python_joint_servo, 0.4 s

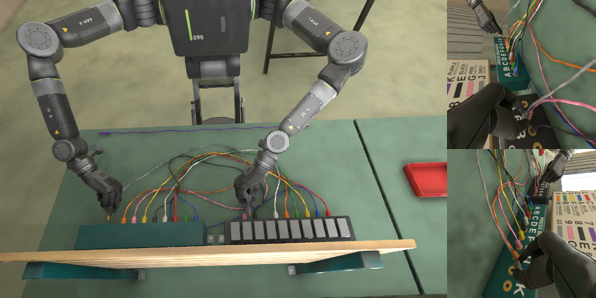R joints 102 51 -142 76 32 20 6, 616 -345 87, 72 -10 -69, 16 99 2, 2, tips 15 34 124, 16 57 126, 7 45 62, -10 43 56, -22 42 51. L joints 92 32 -121 86 23 -11 18, 622 100 85, 71 9 -70, -13 99 -1, 1, tips 14 -36 124, 17 -59 126, 7 -45 63, -10 -43 56, -22 -42 51. Torso joints 327. Base. Camera 832 32 809, -50 -1 -87, 4 100 -3
right.servo_j([1.786, 0.891, -2.471, 1.324, 0.557, 0.351, 0.110])
right.gripper.move(0.002)
right.move_thumb(0.015, 0.034, 0.124)
right.move_index(0.016, 0.057, 0.126)
right.move_middle(0.007, 0.045, 0.062)
right.move_ring(-0.010, 0.043, 0.056)
right.move_little(-0.022, 0.042, 0.051)
left.servo_j([1.604, 0.564, -2.106, 1.493, 0.403, -0.199, 0.315])
left.gripper.move(0.001)
left.move_thumb(0.014, -0.036, 0.124)
left.move_index(0.017, -0.059, 0.126)
left.move_middle(0.007, -0.045, 0.063)
left.move_ring(-0.010, -0.043, 0.056)
left.move_little(-0.022, -0.042, 0.051)
torso.move(0.327)
base.move(0.000, 0.000, 0.000)

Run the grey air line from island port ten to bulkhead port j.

right.servo_j([1.672, 0.817, -2.426, 1.091, 0.407, 0.603, 0.194])
right.gripper.move(0.000)
right.move_thumb(0.017, 0.046, 0.121)
right.move_index(0.018, 0.045, 0.122)
right.move_ring(-0.011, 0.043, 0.056)
right.move_little(-0.021, 0.041, 0.051)
left.servo_j([1.587, 0.422, -2.162, 1.316, 0.425, -0.009, 0.286])
left.move_thumb(0.017, -0.048, 0.120)
left.move_index(0.017, -0.047, 0.122)
